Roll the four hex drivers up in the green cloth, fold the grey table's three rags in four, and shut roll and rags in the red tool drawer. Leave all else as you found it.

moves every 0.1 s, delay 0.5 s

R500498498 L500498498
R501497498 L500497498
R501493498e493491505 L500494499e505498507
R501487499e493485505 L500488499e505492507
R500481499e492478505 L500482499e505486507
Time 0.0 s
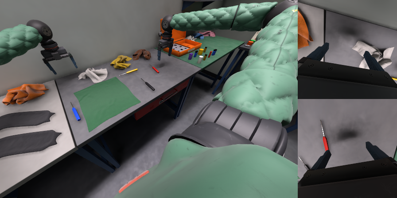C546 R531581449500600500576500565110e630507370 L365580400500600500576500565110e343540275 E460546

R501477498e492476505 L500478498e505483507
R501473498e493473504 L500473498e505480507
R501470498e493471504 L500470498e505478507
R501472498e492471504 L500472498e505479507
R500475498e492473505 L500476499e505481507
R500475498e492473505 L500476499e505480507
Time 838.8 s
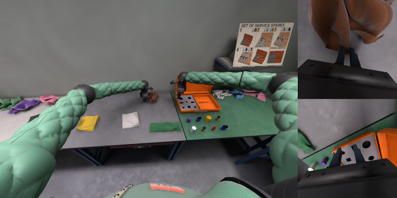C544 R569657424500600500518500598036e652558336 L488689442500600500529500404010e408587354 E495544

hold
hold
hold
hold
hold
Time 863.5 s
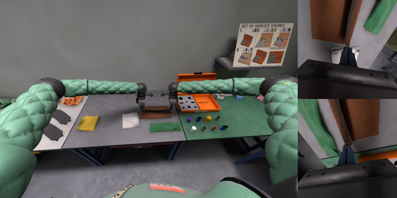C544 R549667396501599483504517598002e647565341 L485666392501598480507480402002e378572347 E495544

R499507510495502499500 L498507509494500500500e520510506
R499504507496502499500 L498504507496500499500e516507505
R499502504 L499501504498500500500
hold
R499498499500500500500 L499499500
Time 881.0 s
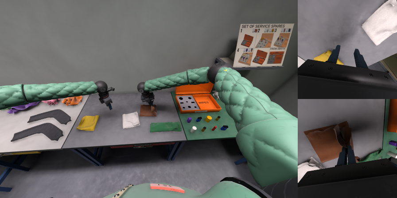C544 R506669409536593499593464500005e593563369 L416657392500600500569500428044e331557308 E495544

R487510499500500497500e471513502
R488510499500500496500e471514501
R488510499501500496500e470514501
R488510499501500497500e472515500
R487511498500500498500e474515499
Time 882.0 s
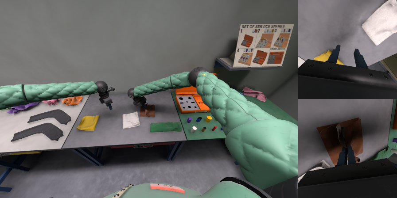C544 R492680409548588500588452500005e570571372 L417657392500600500569500428044e332557308 E495544

R500499499
hold
hold
R501497499500500500510
R501497499500500500521
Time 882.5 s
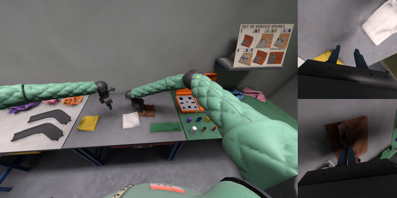C544 R488684409550586500586450500005e565574371 L417657392500600500569500428044e332557308 E495544

R501496499
R501497499500500500519
R500497500500500501500
R499498499500500502500
R500498499500500503500
R501499499501500505500
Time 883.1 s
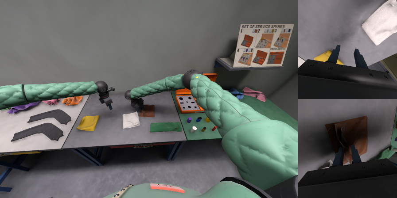C544 R488683409550586500586450500026e565573371 L417657392500600500569500428044e332557308 E495544

R501499499501500508500
R500500499500500510503
R500501499500500513500
R500502499500500515500
R500502499500500517500e525511495
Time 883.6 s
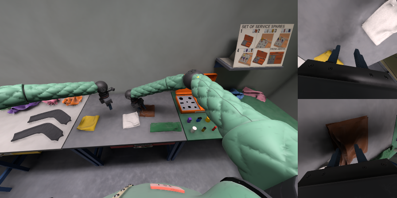C544 R488683409547588500588453500043e568573371 L417657392500600500569500428044e332557308 E495544

R500503499500500517500
R499503500500500517500
R499503500500500516500
R497502501500500513500
R495501500500500509500
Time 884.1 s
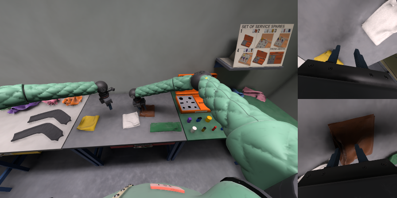C544 R487684409526597500597474500046e581575370 L417657392500600500569500428044e332557308 E495544

R490499501500500505500e492507500
R486500501e482505503
R483500501
R482499500
R483498501
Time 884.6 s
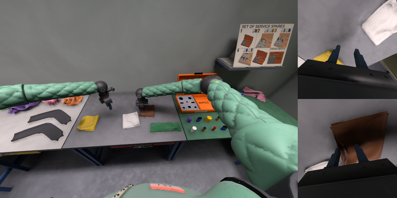C544 R485686409502600500600498500046e592580366 L416657392500600500569500428044e331557308 E495544

R483498500
R484498500
R485498500
R487498499
R490497500
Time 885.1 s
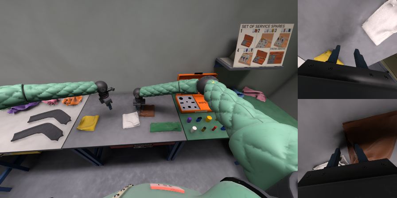C544 R477686410500600500600500500046e586581367 L416657392500600500569500428044e332557308 E495544

R492493499e485500502
R493489499
R494484499
R496482499
R498480499
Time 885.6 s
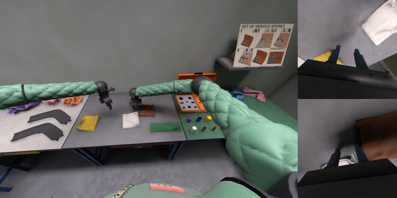C544 R469686411500600500600500500046e579583368 L416657392500600500569500428044e332557308 E495544

R499482499
R500486499
R500491499
R501495499
hold
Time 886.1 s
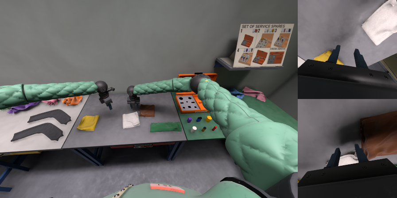C544 R466679411500600500600500500046e578579369 L417657392500600500569500428044e332557308 E495544

R501498499
hold
B499500500
B493502500
B482505500
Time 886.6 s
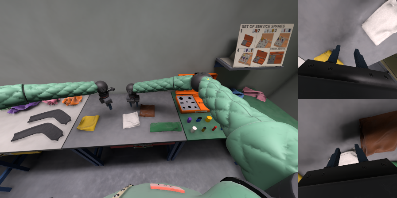C544 R466675411500600500600500500046e579577370 L417657392500600500569500428044e332557308 E495544

B469508500
B457511500
L501495495501500500500 B446514499
B437517498
B435518498
B436517500
B440516501
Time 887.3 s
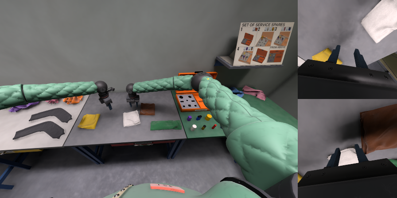C545 R465676409500600499600500500046e578576365 L416657390500600499569499428044e330557302 E495544

L501502503 B445514501
L501500501 B456511501
B467508501
B481505500
hold
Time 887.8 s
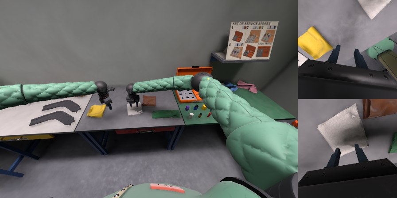C544 R466675411500600500600500500046e578577368 L416656392500600500569500428044e331558306 E495544

hold
hold
hold
hold
hold
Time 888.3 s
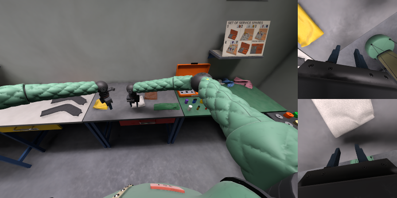C544 R466675413500600500600500500046e578578372 L417657394500600500569500428044e333558311 E495544

hold
hold
hold
hold
R503497499500499500500 L503498498501501500500
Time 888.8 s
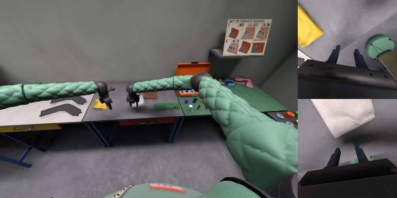C544 R466675410500600500600500500046e579577369 L416657391500600500569500428044e331557307 E495544

R507495498500497500504 L505498496502503500500
R512493499500495500500 L509499494504507501500
R517492500500493500507 L513501493506510501500
R522491501500491500500 L516502492507512501500
R524491501500489500503 L518504491508514501503
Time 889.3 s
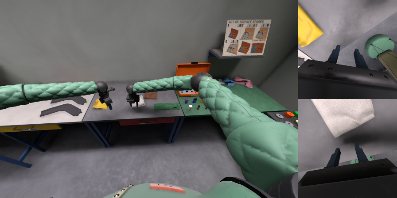C544 R466675411500600500600500500046e579577369 L417657392500600500569500428044e331557308 E495544

R525491502500489500500e515494498 L520505491509514501500
R525491502500489500504 L520506490509515501500
R524491501500489500500 L520506490508515501500
R525491500500489500503 L521507490508515501500e506507507
R525491501500488500500 L522508491509515501500e507507508
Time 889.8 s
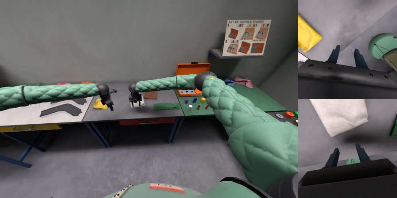C544 R473672411500600500599500512056e587574369 L422658389500600509557507418044e331559308 E495544

R525491501500489500503 L523508491509514501500e507508508
R525492501500489500500 L522510490508514501503
R524492501500489500503 L523510491509515501500
R524493501500489500500 L523510491509515501500
R524493501500488500504e513496496 L524511491509514501500
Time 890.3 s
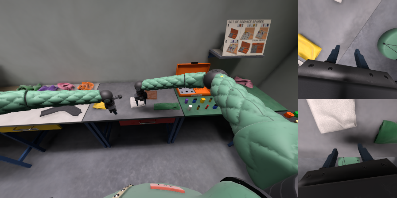C544 R485668412500600500595500531063e598570367 L432662385502597524534521408047e332561309 E495544

R525493501500487500500e513495496 L524512491510512501500
R524493501500486500505e512496496 L524512491511510501500
R524494501500485500500e511498496 L524512490512507500500
R523494501500484500505 L525513491513505500500
R523493501500483500500 L525516490513504500500
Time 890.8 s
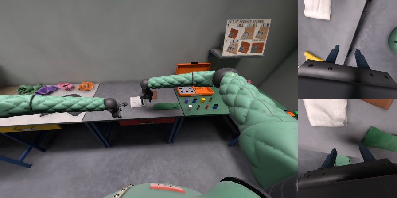C544 R498665413500600500586500552073e608567364 L444668380509592538507537408050e334566311 E495544

R523494501500483500504 L526517490513504500500
R523494502500483500500 L526518490513504500500
R523494502500483500505 L527520490513504500500e518534505
R523494502500483500500 L526521490513504500500e520534505
R523495501500484500505 L527521492514505500500e521535504
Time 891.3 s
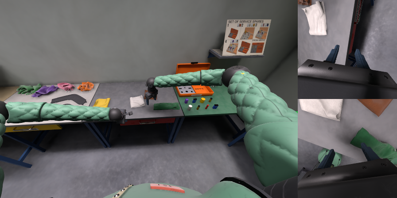C544 R509662414500600500570500571083e617563361 L455675377514584553496554416050e338579312 E495544

R523496501500484500500 L527523493514505501500e522537503
R523496502500483500503 L528522495513504500500e524536503
R522497502500483500500 L527523498513504500500e525535502
R523498502500483500500 L528524500513504500500e527535502
R522498502500483500500 L528525505512502499500e530535503
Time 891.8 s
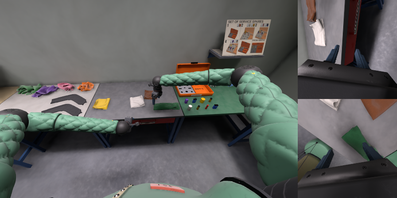C544 R520660416500600500546500589097e625560357 L468685372518570569490571431050e346597313 E495544

R522498503500483500500 L528526511512501497500e533534504
R520498503500485499500 L525525515510500497500e532530504
R517498503500487499500 L521523515509500497500e530526503
R512498502500491500500 L515516512506500498500
R507498501500494500500 L509510507504500499500
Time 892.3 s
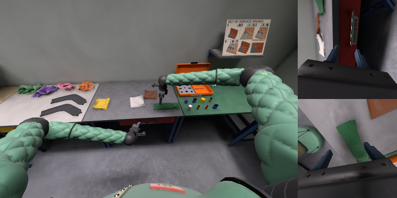C544 R531659417500600500517500599100e633559353 L482698371524552582485585450050e359615314 E495544

R502499499 L504503504
hold
R499498499
hold
L499499499
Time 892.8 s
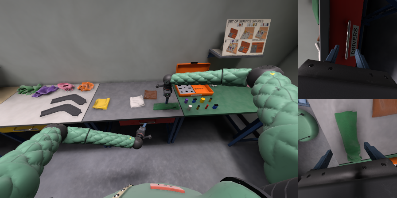C544 R540659419500600500495500600100e636558350 L492709378526539589489592463050e370626315 E495544

hold
L498499499
R498499498
L498499499
hold
R499498499
hold
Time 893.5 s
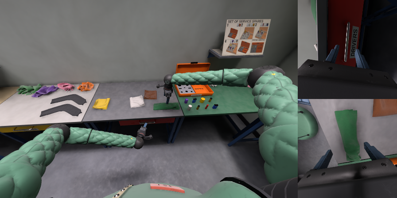C544 R540659419500600500493500600100e636558350 L493710379526538589489593464050e371626315 E495544

L500499500501500499500
L500500502501500498500
L500502505501499497494
L501503509502499496500
L503505513503499494488
L504505516503499493500e512507502
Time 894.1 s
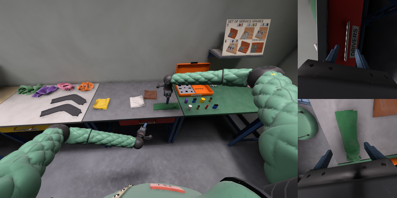C544 R540659419500600500493500600100e636558350 L493710379526537589490593464050e371627315 E495544

L504505517503499494496e513506504
L505505518502500496500e514505505
L504505517501500498497e513505506
L504503515e512502507
L503502511e511502506
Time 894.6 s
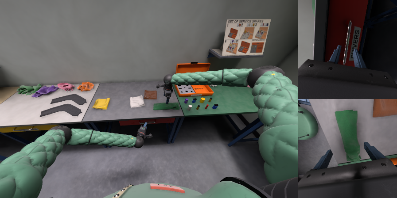C544 R540659419500600500493500600100e636558350 L494713385527532591498594467038e374630314 E495544

L502500508e509501504
L501500504e507501503
Le505501503
hold
hold
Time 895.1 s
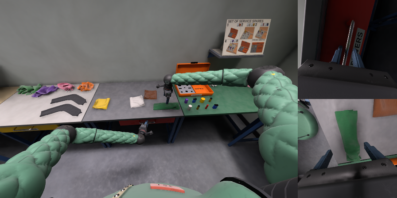C544 R540659419500600500493500600100e636558350 L497716393528529591502595469031e378631316 E495544

L499498499500500499489
hold
hold
hold
L499499499500500500480
hold
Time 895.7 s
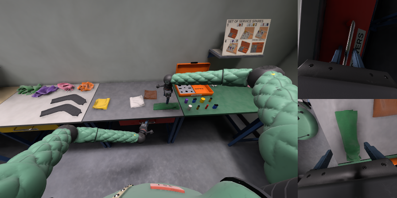C544 R540659419500600500493500600100e636558350 L497716394528529591502595469031e379631316 E495544

L499500499
hold
hold
hold
hold
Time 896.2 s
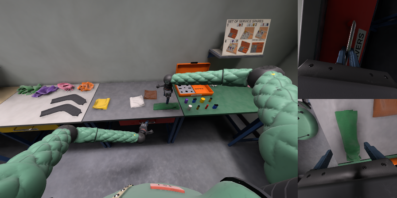C544 R540659419500600500493500600100e636558350 L497715395528529591502595469012e379631317 E495544

hold
L499500496
L500500493
L500500487
L500500480
L501500474e499505495
L501500473500500500500e500504495
L501500474e500505494
L501500474e499506493
L501500473e499506493
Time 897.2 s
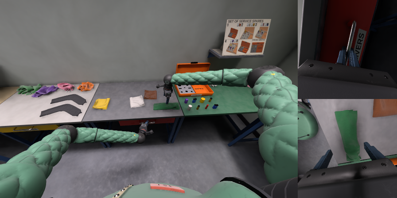C544 R540659419500600499493501600100e636558350 L497715392528529591502595469012e378632314 E495544

L501500473e499506493
L501500473e499506493
L501500473e499506493
L501500473e499506493
L501500473e499506493
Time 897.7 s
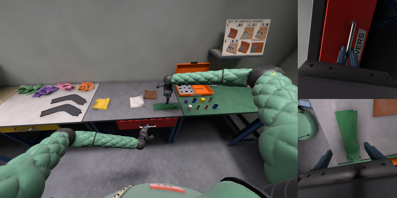C544 R540659419500600500493500600100e636558350 L498715380528529592502595469012e376634311 E495544

L500500474e499506493
L500500473e499505492
R499498499 L500500473e499505492
L501500473e499506492
L501500472e499506492
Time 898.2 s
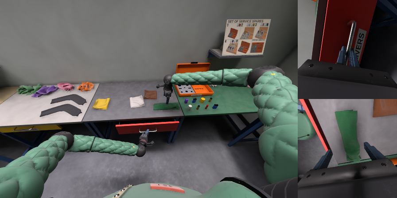C544 R540659419500600500493500600100e636558350 L499715368528529592502595469012e375637307 E495544

L500500473e500506493
L500500476e500505494
L500500479e500504494
L500500484e500503496
L499500489
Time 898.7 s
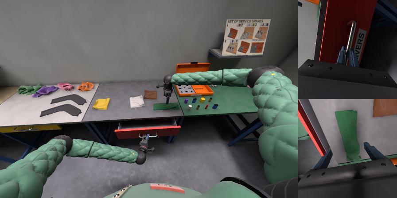C544 R540659419500600500493500600100e636558350 L499715355528529592502595469012e373640302 E495544

hold
hold
hold
L499500496
L499500495
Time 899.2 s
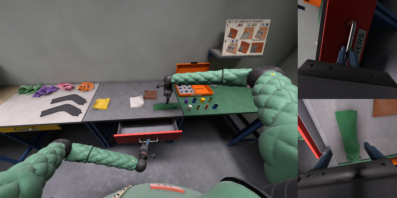C544 R540659419500600500493500600100e636558351 L500716346528529592502595469012e373642300 E495544

L499500491
L499500488
L499500485
L499500484
L499500484e501502498
L499500484e501501499
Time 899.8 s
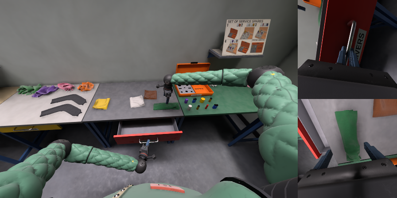C544 R540659419500600500493500600100e636558351 L500715345528529592502595469012e373643299 E495544

L499500484
L499500484
L499500484
L499500484
L499500483
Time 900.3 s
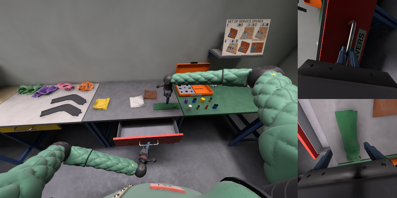C544 R540659419500600500493500600100e636558351 L501715339528529592502595469012e373644297 E495544

L499500484e501502497
L499500484e501502498
L499500484e501502498
L499500483
L499500484
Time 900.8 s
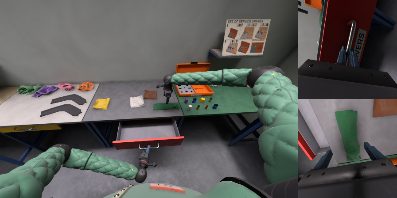C544 R540659419500600500493500600100e636558351 L501716332528529592502595469012e373646293 E495544

L499500485
L499500487
L499500490
L499500493
hold
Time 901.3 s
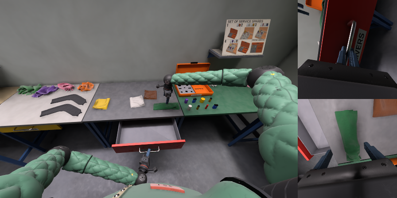C544 R540659419500600500493500600100e636558351 L501715325528529592502595469012e373648291 E495544

hold
hold
L498500496
L498500494
L499500491
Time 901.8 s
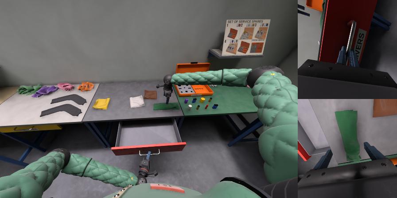C544 R540659420500600500493500600100e636558351 L502716321528529592502595469012e373649290 E495544

L499500489
L499500488e501501500
L499500488
L499500489
L499500488
L499500490
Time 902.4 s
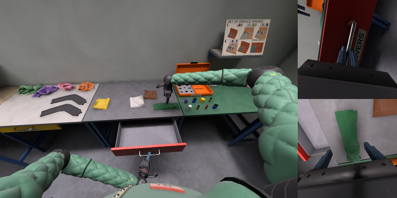C544 R540659419500600500493500600100e636558351 L502716319528529592502595469012e373650288 E495544

L498500492
hold
hold
hold
L498500496
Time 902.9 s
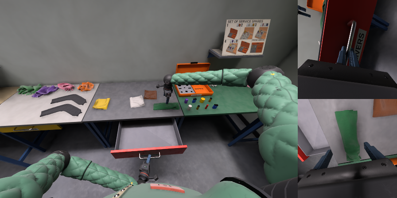C544 R540659420500600500493500600100e636558351 L502715314528529592502595469012e374651287 E495544

L498500495
L498500493
L498500492
L499500491
L498500491
L498500492e501499502
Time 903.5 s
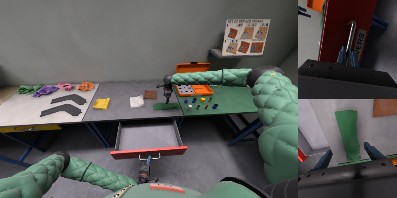C544 R540659420500600500493500600100e636558351 L502715313528529592502595469012e374651286 E495544

L498500494
hold
hold
L498500496
L498500495
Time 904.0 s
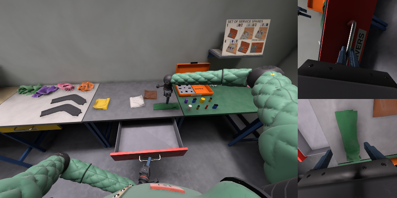C544 R540659420500600500493500600100e636558351 L502715310528529592502595469012e374652285 E495544

L498500493
L498500492
L498500491
L498500491
L498500493
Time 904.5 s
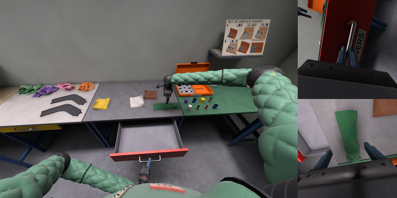C544 R540659420500600500493500600100e636558351 L503716309528529592502595469012e374652285 E495544

L498500494
hold
hold
hold
L498500498500500500510
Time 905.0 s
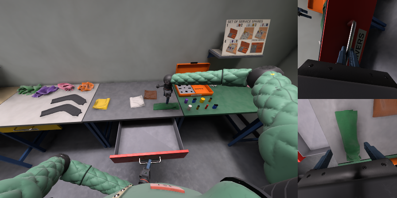C544 R540659420500600500493500600100e636558351 L503716306528529592502595469012e374653284 E495544

L499500499500500500518
hold
hold
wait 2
L499499496
L499498493
